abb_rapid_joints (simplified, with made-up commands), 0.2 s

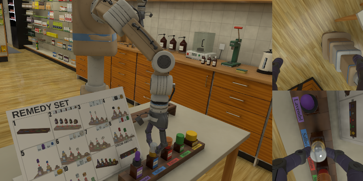R joints 61 89 -106 68 -46 15 -32, 166 -687 102, 0 0 -100, -30 95 0, 18, tips 0 -17 145, 0 18 145. L joints -26 146 35 115 -60 40 -113, 344 324 417, 0 0 -100, 0 -100 0, 126, tips 0 75 146, 0 -74 147. Torso joints 687. Base. Camera -81 -1322 547, 24 91 -33, 97 -23 6
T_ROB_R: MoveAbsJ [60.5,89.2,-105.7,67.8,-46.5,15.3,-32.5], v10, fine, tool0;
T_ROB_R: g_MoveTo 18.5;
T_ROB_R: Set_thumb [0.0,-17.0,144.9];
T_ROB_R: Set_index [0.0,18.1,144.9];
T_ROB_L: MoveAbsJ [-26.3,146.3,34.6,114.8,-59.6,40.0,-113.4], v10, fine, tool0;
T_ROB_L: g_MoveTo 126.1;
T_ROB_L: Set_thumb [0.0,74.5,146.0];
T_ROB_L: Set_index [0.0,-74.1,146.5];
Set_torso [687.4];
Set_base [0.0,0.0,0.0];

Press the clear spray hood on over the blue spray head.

T_ROB_R: MoveAbsJ [60.9,89.9,-105.2,68.5,-47.5,14.9,-32.8], v20, fine, tool0;
T_ROB_R: g_MoveTo 3.9;
T_ROB_R: Set_thumb [0.0,7.2,133.1];
T_ROB_R: Set_index [0.0,-17.6,126.0];
T_ROB_L: MoveAbsJ [-26.2,146.3,34.7,114.8,-59.7,40.1,-113.4], v20, fine, tool0;
Set_base [0.1,-0.2,0.0];
